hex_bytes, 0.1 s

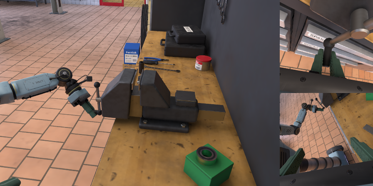R -179 173 156, -5 64 76, 89 38 -26, 110. L -189 583 804, 64 68 -34, -12 -35 -93, 16. Camera 1449, 1 51 86, 100 -2 0

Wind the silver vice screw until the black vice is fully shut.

8008008008008008000008B073E74F800800800E70
